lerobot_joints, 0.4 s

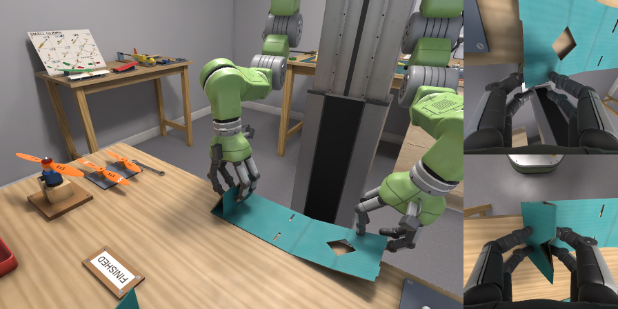R joints -10 -7 47 64 144 126 59, 494 -84 37, 1 15 -99, 3 99 15, 22, tips 19 -19 145, 18 19 144, -18 19 144, -18 -20 145. L joints 13 -19 59 59 145 138 -152, 437 209 35, -9 -30 -95, 1 -95 31, 23, tips 18 19 146, 18 -20 147, -18 -19 147, -18 19 146. Torso joints 789. Base. Camera 920 199 418, -72 -50 -48, -57 82 1
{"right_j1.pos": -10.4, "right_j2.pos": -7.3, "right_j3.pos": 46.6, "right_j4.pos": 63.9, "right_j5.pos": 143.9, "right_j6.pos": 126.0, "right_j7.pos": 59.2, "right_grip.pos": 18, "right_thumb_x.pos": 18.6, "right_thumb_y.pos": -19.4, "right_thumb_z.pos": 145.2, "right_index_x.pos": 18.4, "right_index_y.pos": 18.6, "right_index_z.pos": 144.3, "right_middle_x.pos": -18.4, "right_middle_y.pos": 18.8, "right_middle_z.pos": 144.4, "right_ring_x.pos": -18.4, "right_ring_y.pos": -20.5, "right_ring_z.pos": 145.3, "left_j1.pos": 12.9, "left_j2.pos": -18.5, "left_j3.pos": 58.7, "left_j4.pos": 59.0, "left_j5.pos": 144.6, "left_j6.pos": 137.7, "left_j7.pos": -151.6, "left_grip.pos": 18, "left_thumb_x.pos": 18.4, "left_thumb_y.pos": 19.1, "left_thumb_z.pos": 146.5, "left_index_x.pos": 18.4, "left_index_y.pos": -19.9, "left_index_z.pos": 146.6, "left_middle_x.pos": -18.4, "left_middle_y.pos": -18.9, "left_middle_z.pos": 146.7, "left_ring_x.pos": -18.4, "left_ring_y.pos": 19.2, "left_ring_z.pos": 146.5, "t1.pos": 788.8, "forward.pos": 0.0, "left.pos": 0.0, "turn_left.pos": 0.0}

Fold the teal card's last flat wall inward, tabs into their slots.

{"right_j1.pos": -10.1, "right_j2.pos": -6.9, "right_j3.pos": 45.6, "right_j4.pos": 63.4, "right_j5.pos": 144.6, "right_j6.pos": 124.8, "right_j7.pos": 59.6, "right_grip.pos": 6, "right_thumb_x.pos": 18.5, "right_thumb_y.pos": -9.6, "right_thumb_z.pos": 141.6, "right_index_x.pos": 18.4, "right_index_y.pos": 4.0, "right_index_z.pos": 139.6, "right_middle_x.pos": -18.4, "right_middle_y.pos": 2.4, "right_middle_z.pos": 138.7, "right_ring_x.pos": -18.4, "right_ring_y.pos": -2.7, "right_ring_z.pos": 138.7, "left_j1.pos": 0.3, "left_j2.pos": -24.2, "left_j3.pos": 61.7, "left_j4.pos": 65.8, "left_j5.pos": 130.9, "left_j6.pos": 133.6, "left_j7.pos": -141.0, "left_grip.pos": 17, "left_thumb_x.pos": 18.4, "left_thumb_y.pos": 18.9, "left_thumb_z.pos": 146.1, "left_index_x.pos": 18.4, "left_index_y.pos": -19.1, "left_index_z.pos": 146.4, "left_middle_x.pos": -18.4, "left_middle_y.pos": -18.7, "left_middle_z.pos": 146.7, "left_ring_x.pos": -18.4, "left_ring_y.pos": 19.3, "left_ring_z.pos": 146.4, "t1.pos": 788.3, "forward.pos": -0.1, "left.pos": -0.1, "turn_left.pos": 0.0}
